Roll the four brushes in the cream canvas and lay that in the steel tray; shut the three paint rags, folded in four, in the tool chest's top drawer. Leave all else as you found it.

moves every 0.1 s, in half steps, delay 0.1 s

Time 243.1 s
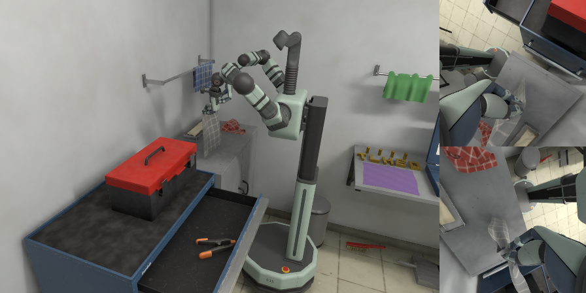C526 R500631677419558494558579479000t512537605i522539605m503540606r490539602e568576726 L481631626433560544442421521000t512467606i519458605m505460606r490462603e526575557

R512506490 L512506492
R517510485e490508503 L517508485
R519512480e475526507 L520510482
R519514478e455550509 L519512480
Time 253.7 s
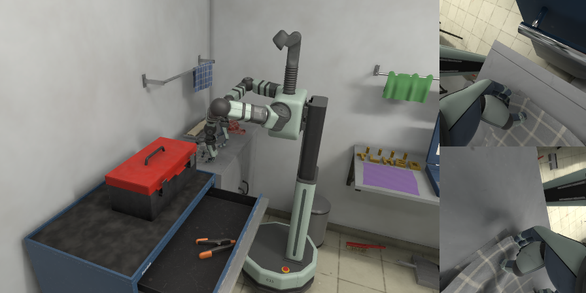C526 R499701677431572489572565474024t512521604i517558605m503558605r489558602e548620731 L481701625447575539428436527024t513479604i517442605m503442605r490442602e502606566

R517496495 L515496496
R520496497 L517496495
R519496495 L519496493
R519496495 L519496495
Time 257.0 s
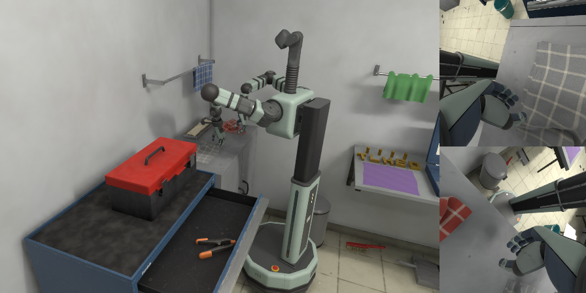C526 R531689705444582512566553447024t512521604i517558605m503558605r489558602e585611745 L495689655468584544434447553024t513479604i517442605m503442605r490442602e490597598

hold
L502498506497506499500t500504500i500497500m500497500r500496500
L499498510493512500500m500496500
L497500517489520498500i500497500
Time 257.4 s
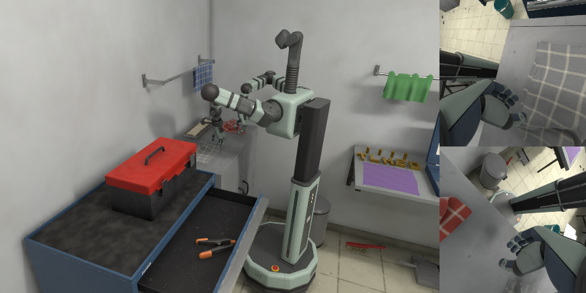C526 R531689705444582512566553447024t512521604i517558605m503558605r489558602e585611745 L495689656469584544435448554025t513479604i517441605m503441605r490441602e490597599

L494500523486526497500
L493500526484528498500
L495500525484528498500
L494500523486528500500
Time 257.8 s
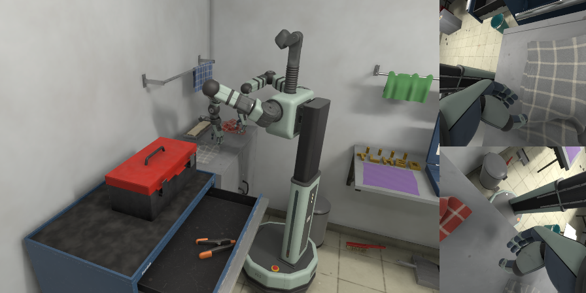C526 R531689705444582512566553447024t512521604i517558605m503558605r489558602e585611745 L494689661479590539447456572031t512483604i517438605m503438605r490438602e492594614

L495500525486528500500
L495500525484528498500
L494500523484528498500
L494500523484528498500
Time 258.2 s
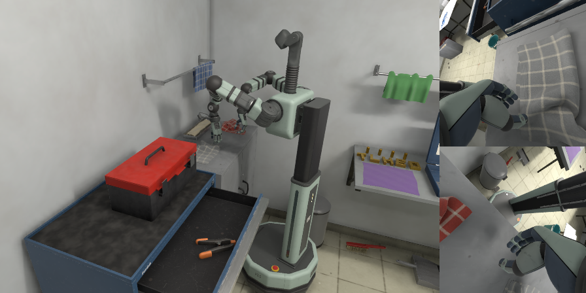C526 R531689705444582512566553447024t512521604i517558605m503558605r489558602e585611745 L492689666487593533461464585032t512483604i517438605m503438605r490438602e496593625

L494500523484528498500
L495502525487528499500
L496506522486528500500
L494510521487528502500
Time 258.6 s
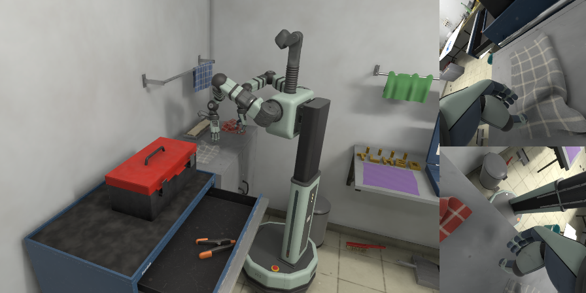C526 R531689705444582512566553447024t512521604i517558605m503558605r489558602e585611745 L491690671495597525479475595032t512483604i517438605m503438605r490438602e503594638

L494514521487530502500
L496514519487530502500
L496516519488528501500
L496516519488528501500
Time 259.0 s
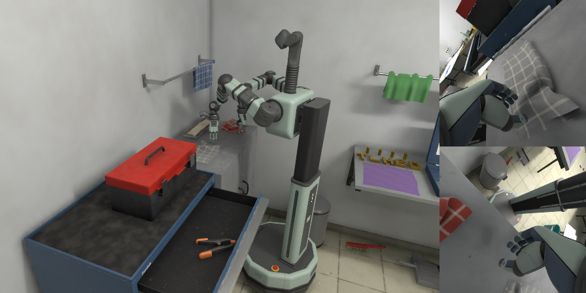C526 R531689705444582512566553447024t512521604i517558605m503558605r489558602e585611745 L490693676499599515501485599032t512483604i517438605m503438605r490438602e511598651

L495514518487530502500
L495514518488530503500
L496514519489528502500
L498512516491522501500
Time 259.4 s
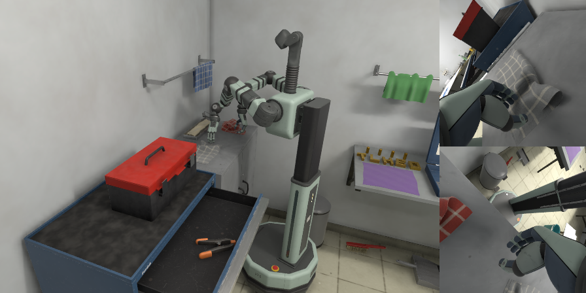C526 R531689705444582512566553447024t512521604i517558605m503558605r489558602e585611745 L488696680500600505523495597032t512483604i517438605m503438605r490438602e520603660

L498508508494516502500
L499504503496508501500
hold
hold
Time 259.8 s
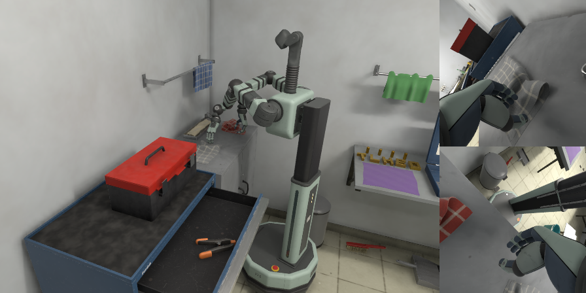C526 R531689705444582512566553447024t512521604i517558605m503558605r489558602e585611745 L488698683500600500535500594032t512483604i517438605m503438605r490438602e525608665

hold
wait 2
L498498494
hold
hold
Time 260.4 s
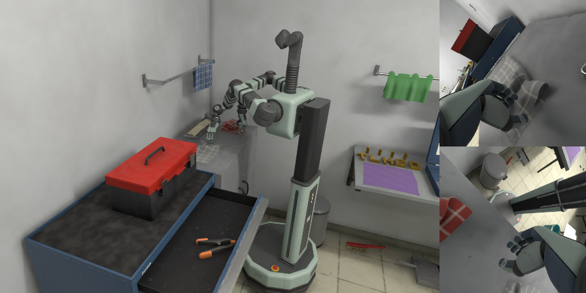C526 R531689705444582512566553447024t512521604i517558605m503558605r489558602e585611745 L487698682500600500535500594032t512483604i517438605m503438605r490438602e525608665

L502500496
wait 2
L502502496
L501508494
L501514494
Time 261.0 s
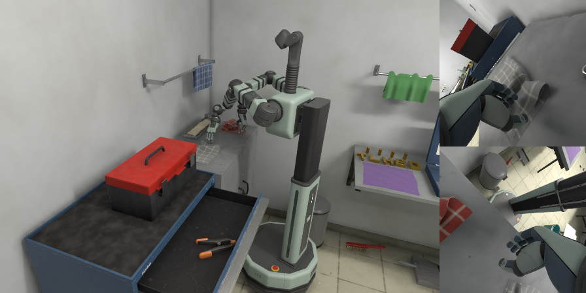C526 R531689705444582512566553447024t512521604i517558605m503558605r489558602e585611745 L488699682500600500535500594032t512483604i517438605m503438605r490438602e525608665

L503516493
L503514493
L501512494
L501510497
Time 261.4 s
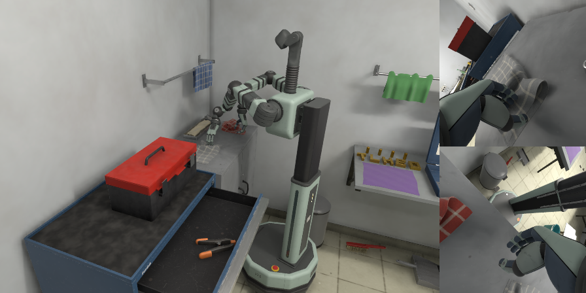C526 R531689705444582512566553447024t512521604i517558605m503558605r489558602e585611745 L488702682500600500535500594032t512483604i517438605m503438605r490438602e524610665

L501510497
L502506496
L502504496
hold
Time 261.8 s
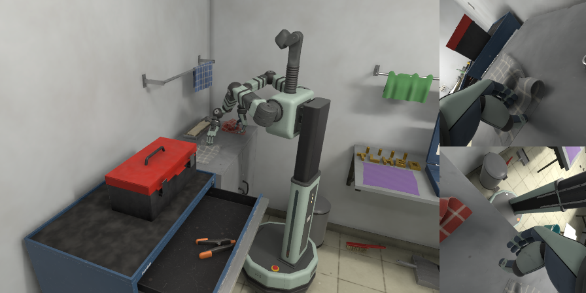C526 R531689705444582512566553447024t512521604i517558605m503558605r489558602e585611745 L488704682500600500535500594031t513483604i517438605m503438605r490438602e524612665

hold
Lt500498500i500501500m500501500r500502500
Lt500495500i500505500m500504500r500505500
Lr500505500
Lt500495500i500505500m500504500r500506500
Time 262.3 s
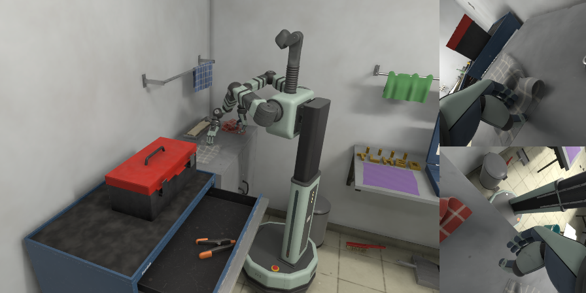C526 R531689705444582512566553447024t512521604i517558605m503558605r489558602e585611745 L488704682500600500535500594025t513480604i517441605m503441605r490442602e524612665

Lt500496500i500505500m500504500r500506500
Lt500496500i500505500m500504500r500506500
Lt500496500i500505500m500504500r500506500
Lt500496500i500505500m500504500r500506500
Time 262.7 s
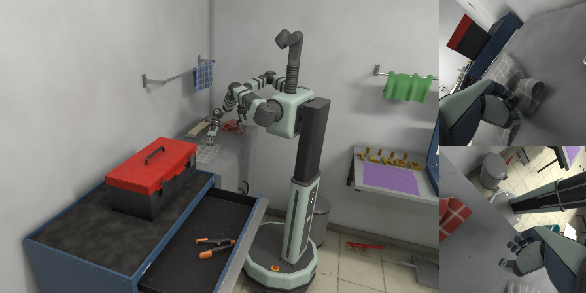C526 R531689705444582512566553447024t512521604i517558605m503558605r489558602e585611745 L488704681500600500535500594018t513476604i517446605m504445605r490448602e524612665

Lt500495500i500506500m500504501r500506500
Lt500495500i500506500m500504501r500506500
Lt500495500i500506500m500505500r500506500
Lt500495500i500507500m500506500r500506499
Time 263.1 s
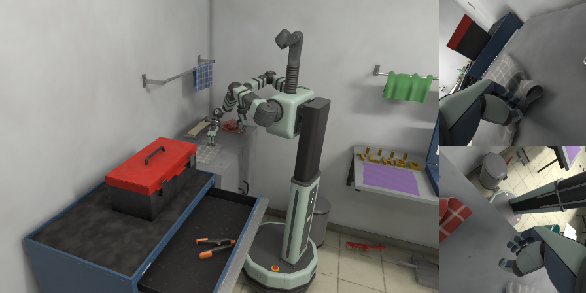C526 R531689705444582512566553447024t512521604i517558605m503558605r489558602e585611745 L488704681500600500535501594008t512472605i517451606m504450606r489456603e524612665

Lt500495500i500507499m500506500r500505499
Lt500494500i500508498m500506500
L502504499t500492500i500504499m500506500r500502500
Lt500497499m500506499
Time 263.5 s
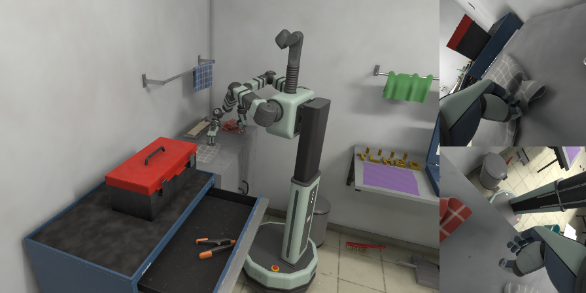C526 R531689705444582512566553447024t512521604i517558605m503558605r489558602e585611745 L488704681499600500534500594002t512470606i518455606m503456606r489461602e524612665

Lt501490497i499506498m500503498
Lt502481494i499512496m500505497
Lt503473490i498515494m501507496
Lt503471488i498517493m501508496
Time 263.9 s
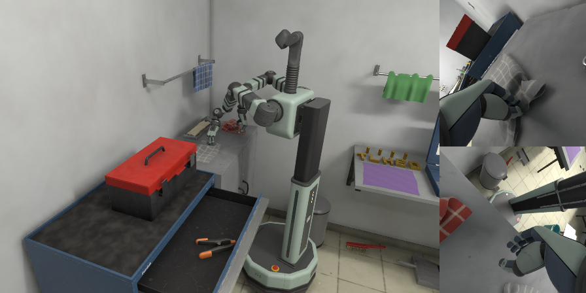C526 R531689705444582512566553447024t512521604i517558605m503558605r489558602e585611745 L488704682500600500535500594000t512469606i517455606m503457606r489461602e524612665

hold
hold
hold
hold
L502504496500502500500
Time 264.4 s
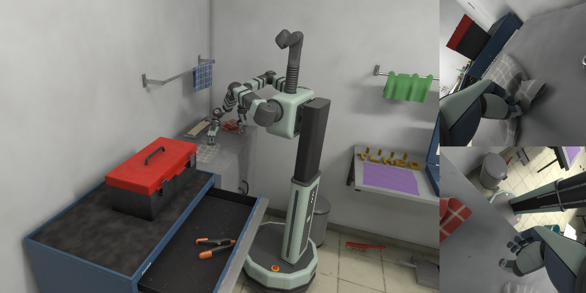C526 R532689705444582512566553447024t512521604i517558605m503558605r489558602e585611745 L488704682500600500535500594000t513469606i518456606m504457606r489461602e524612665

hold
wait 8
L501500494
L500494493
L499488491
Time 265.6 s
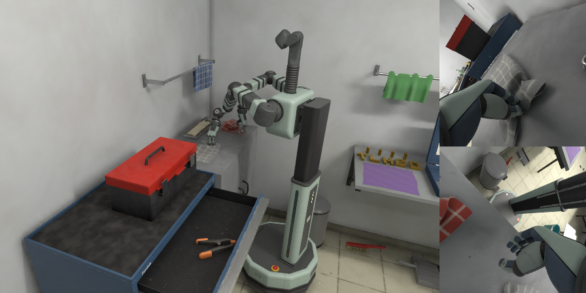C526 R531689705444582512566553447024t512521604i517558605m503558605r489558602e585611745 L488704681500600500535500594000t513469606i518456606m504456606r489461602e523611665

L499480491
L499476491
L498476489502500499500
L497476485503500498500
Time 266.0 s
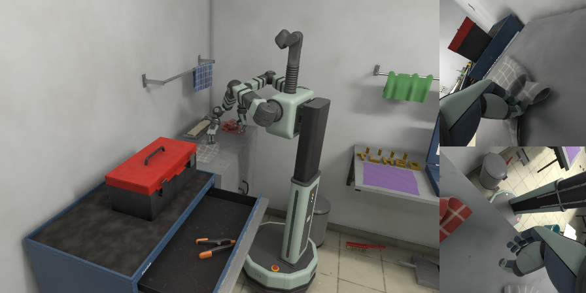C526 R531689705444582512566553447024t512521604i517558605m503558605r489558602e585611745 L487700680500600500535500594000t513469606i518457606m504456606r489461602e523608664

L496474483506500498500
L496474483506500498500
L495474482506500498500
L496478483506500498500
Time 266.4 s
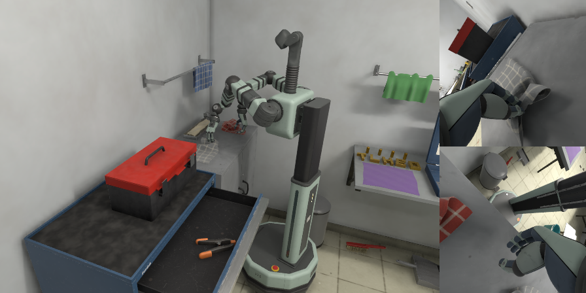C526 R531689705444582512566553447024t512521604i517558605m503558605r489558602e585611745 L486695677501600504536496593000t513469606i518457606m504456606r489461602e519599658

L499482488505500497500
L500490493
hold
hold
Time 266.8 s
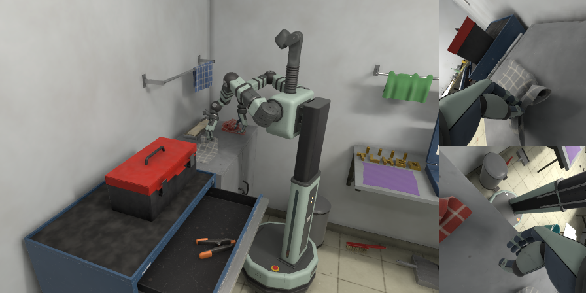C526 R531689705444582512566553447024t512521604i517558605m503558605r489558602e585611745 L486692676503600507535493593000t513469606i518457606m504456606r489462602e517596655

hold
hold
L499494491504498499500
L496486483508498497500
L493478476514500496500
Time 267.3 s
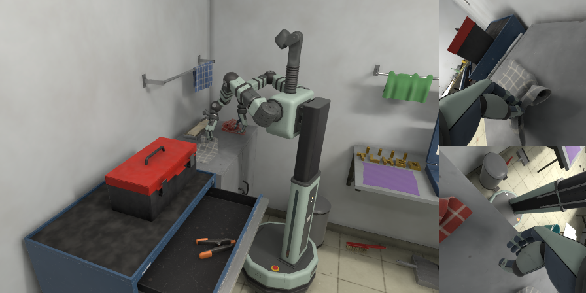C526 R531689705444582512566553447024t512521604i517558605m503558605r489558602e585611745 L485691675503600508535492593000t513469606i518457606m504456606r489462602e517595655

L491474472517502493500
L491472468517500493500
L491472468519500492500
L489474466519500492500
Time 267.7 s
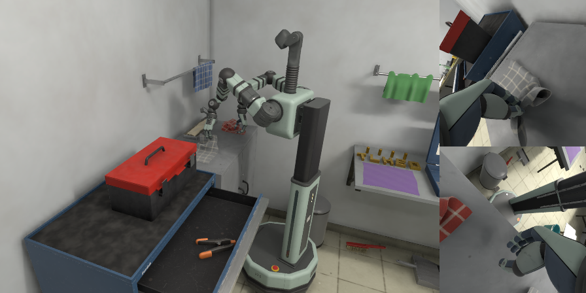C526 R531689705444582512566553447024t512521604i517558605m503558605r489558602e585611745 L484686670507598519535480592000t513469606i518457606m504456606r489462602e510587643

L488480465519500492500
L487484463519500492500
L488488460521500491500
L488490460522500493500
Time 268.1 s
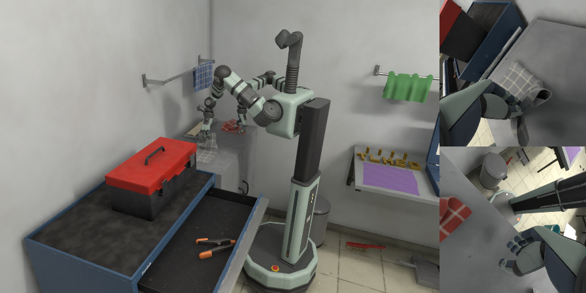C526 R531689705444582512566553447024t512521604i517558605m503558605r489558602e585611745 L481682663512594532533465588000t513469606i518457606m504456606r489462602e504581627

L488492460522500493500
L488496460519500492500
L486500461519500492500
L486506461521500491500
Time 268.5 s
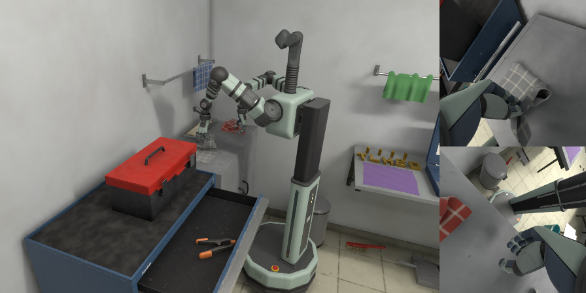C526 R531689705444582512566553447024t512521604i517558605m503558605r489558602e585611745 L478680654518586548530449580000t513469606i518457606m504456606r489462602e499581605

L489510462522500493500
L489512462520500494500
L487512463519500492500
L490516463519500492500
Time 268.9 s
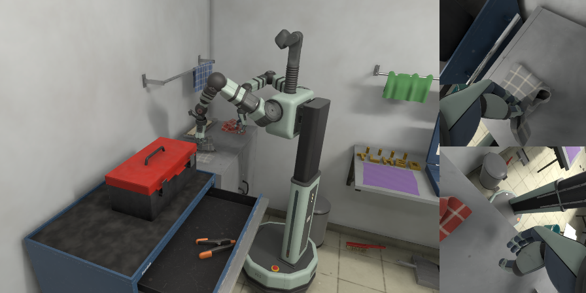C526 R531689705444582512566553447024t512521604i517558605m503558605r489558602e585611745 L475682647522578559528437572000t513469606i518457606m504456606r489462602e497584592

L491518465517500493500
L492522467517500493500
L492524469516500494500
L492524469514498496500
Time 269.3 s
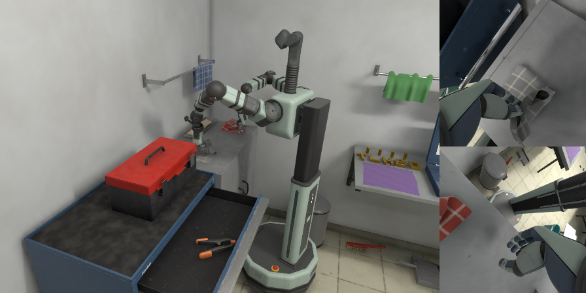C526 R531689705444582512566553447024t512521604i517558605m503558605r489558602e585611745 L472687639527566570523425562000t513469606i518457606m504456606r489462602e497593576

L491524472514498496500
L494528473512500497500
L495528474509500496500
L497524481506500498500
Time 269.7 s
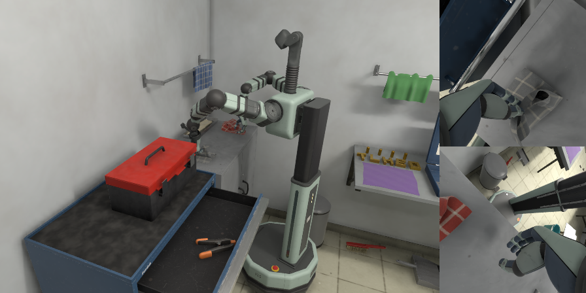C526 R531689705444582512566553447024t512521604i517558605m503558605r489558602e585611745 L470691634528559576521419555000t513469606i518457606m504456606r489462602e497598570

L499516488504500499500
L503508493
hold
hold
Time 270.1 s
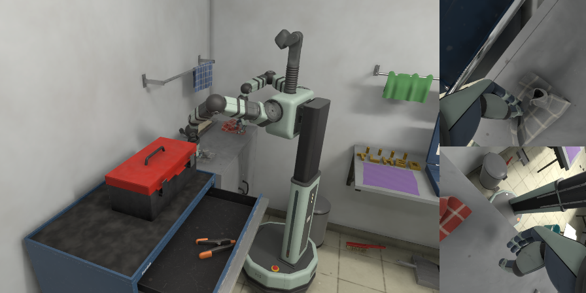C526 R531689705444582512566553447024t512521604i517558605m503558605r489558602e585611745 L469696631529556578520417552000t513469606i518457606m504456606r489462602e497602567

hold
hold
L502498499
hold
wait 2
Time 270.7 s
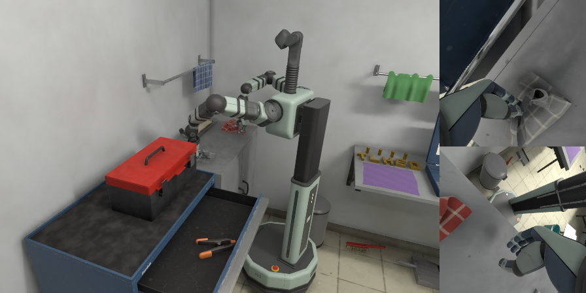C526 R531689705444582512566553447024t512521604i517558605m503558605r489558602e585611745 L469696631529556578520417552000t513469606i518457606m504456606r489462602e497602567

hold
L504496502
L504492507498500501500
L507486510496500501500
L509478518492500503500
L511472524491500504500
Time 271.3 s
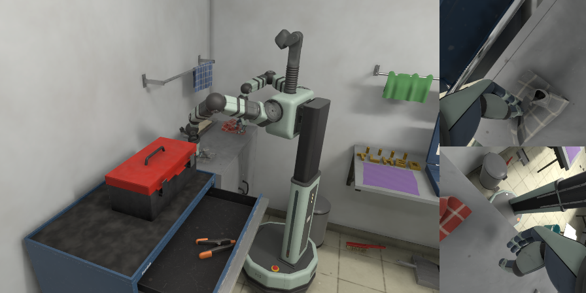C526 R531689705444582512566553447024t512521604i517558605m503558605r489558602e585611745 L470694632528558576520418554000t513469606i518457606m504456606r489462602e497600568

L512470526489500505500
L512472526489500505500
L512472526489500505500
L513476527489500505500
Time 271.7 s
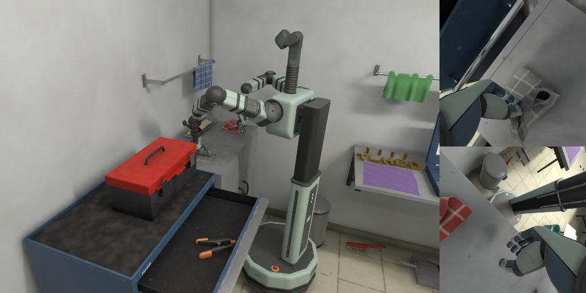C526 R531689705444582512566553447024t512521604i517558605m503558605r489558602e585611745 L472688639526566571523425562000t513469606i518457606m504456606r489462602e497593576

L513478530489500505500
L514482532488500503500
L517484532488500503500
L515484533486500504500
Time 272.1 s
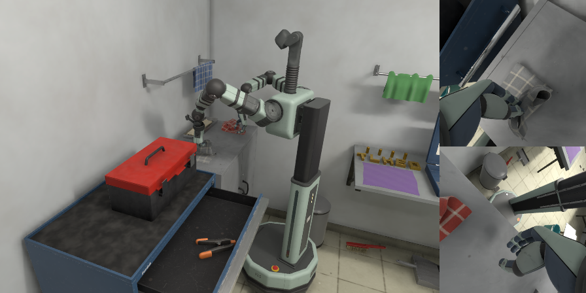C526 R531689705444582512566553447024t512521604i517558605m503558605r489558602e585611745 L474684645524573565525431568000t513469606i518457606m504456606r489462602e496587586

L515486533487500506500
L515488533489500505500
L515494533489500505500
L515500533489500505500
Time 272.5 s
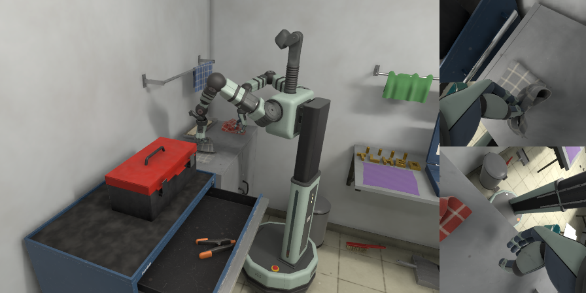C526 R531689705444582512566553447024t512521604i517558605m503558605r489558602e585611745 L476682651521578558527438573000t513469606i518457606m504456606r489462602e497584595

L517506532491500504500
L514508532492500503500
L511508524494500502500
L508506516
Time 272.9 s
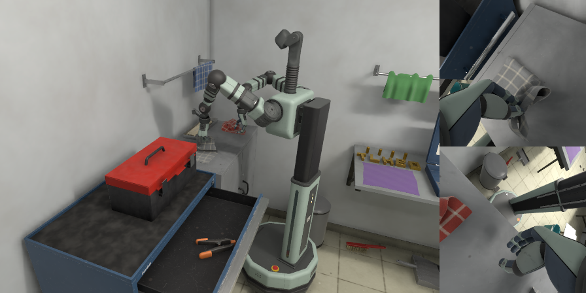C526 R531689705444582512566553447024t512521604i517558605m503558605r489558602e585611745 L479684659520583552529444578000t513469606i518457606m504456606r489462602e498583608

L502504499506500498500
L496502483512500497500
L492500469518500495500e485518438
L489500466522500493500e486522425
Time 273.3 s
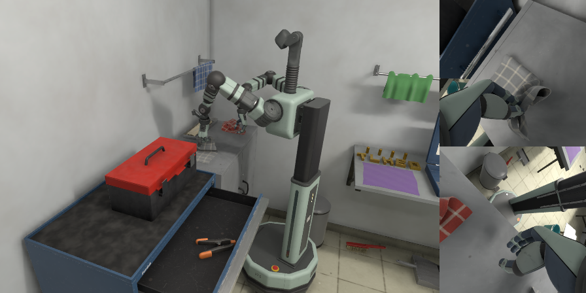C526 R531689705444582512566553447024t512521604i517558605m503558605r489558602e585611745 L478685657521578559527438573000t513469606i518457606m504456606r489462602e496585601

L488504465521500491500e489526426
L490508463519500492500
L492512467519500492500
L493516468519500492500
